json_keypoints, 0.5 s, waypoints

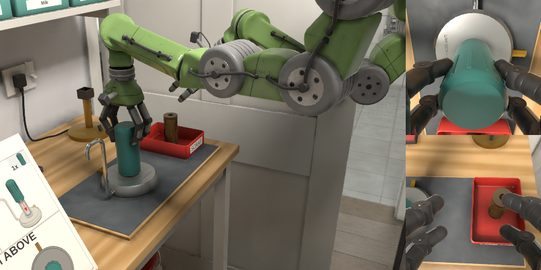R 531 -99 225, 71 5 -71, 7 -100 0, 56, tips 18 -36 147, 18 36 147, -18 36 146, -18 -37 146. L 592 87 146, 0 0 -100, 100 3 0, 38, tips 19 27 146, 18 -27 146, -18 -28 146, -18 28 146. Base. Camera 0 884 592, 39 -82 -41, -90 -44 1
{"right": {"points": [446.2, -104.6, 309.5, 528.4, -60.9, 224.7, 533.5, -136.8, 224.6], "thumb": [18.0, -36.0, 146.9], "index": [18.4, 36.0, 146.8], "middle": [-18.4, 36.0, 146.3], "ring": [-18.4, -36.8, 146.1]}, "left": {"points": [592.2, 87.6, 266.1, 620.9, 88.2, 146.1, 563.2, 86.7, 146.2], "thumb": [18.5, 26.8, 145.6], "index": [18.4, -26.9, 145.7], "middle": [-18.4, -27.6, 145.7], "ring": [-18.4, 27.6, 145.8]}, "base": [0.0, 0.0, 0.000]}

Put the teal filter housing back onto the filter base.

{"right": {"points": [447.2, -105.7, 308.9, 529.2, -61.8, 224.1, 534.7, -137.8, 224.3], "index": [18.4, 36.0, 146.9], "middle": [-18.4, 36.1, 146.3], "ring": [-18.4, -37.7, 146.0]}, "left": {"points": [592.0, 86.8, 265.1, 602.1, 68.0, 145.1, 581.3, 105.7, 145.1], "thumb": [17.4, -3.3, 133.5], "index": [23.4, 16.1, 123.7], "middle": [-13.4, 16.4, 122.8], "ring": [-13.4, -15.4, 123.8]}}
